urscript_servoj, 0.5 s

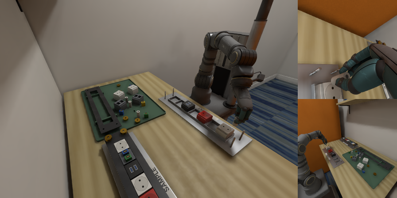R joints -29 4 28 92 -10 48 12, 330 384 107, 0 -1 -100, 67 74 -1, 8, tips 13 28 104, 18 48 105, 3 49 106. Torso joints 356. Base. Camera 790 554 453, -40 -73 -55, -87 50 -3
servoj([-0.5022, 0.0746, 0.4833, 1.6119, -0.1682, 0.8357, 0.2083])
rq_move(230)
set_thumb([0.013, 0.028, 0.104])
set_index([0.018, 0.048, 0.105])
set_middle([0.003, 0.049, 0.106])
set_torso([0.356])
set_base([0.000, 0.000, 0.0000])

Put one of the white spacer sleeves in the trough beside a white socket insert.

servoj([-0.5541, 0.1243, 0.5201, 1.5838, -0.2149, 0.8170, 0.2508])
rq_move(255)
set_thumb([0.012, 0.034, 0.102])
set_index([0.018, 0.045, 0.104])
set_middle([0.004, 0.044, 0.104])
set_base([0.000, 0.000, -0.0001])
